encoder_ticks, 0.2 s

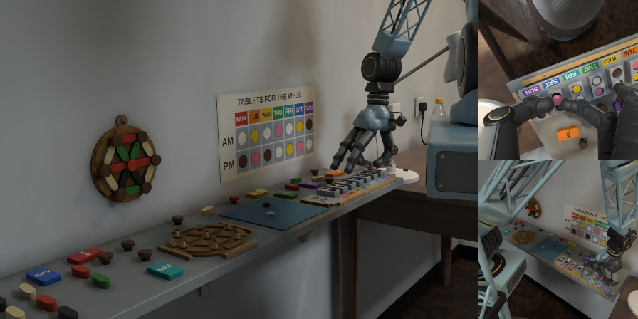R joints 85 36 27 124 -21 28 -91, 325 -442 43, 7 9 -99, 67 73 12, 10, tips 0 -19 158, 30 106 170, 0 14 160, -30 106 171. Torso joints 490. Camera 169 947 340, 37 -91 -19, -93 -37 -4
3015,2460,2355,3456,1811,2363,1012,10,0,-19,158,30,106,170,0,14,160,-30,106,171,490

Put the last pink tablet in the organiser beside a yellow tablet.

3009,2461,2351,3456,1808,2359,1016,0,0,-18,157,30,106,170,0,11,158,-30,107,170,490
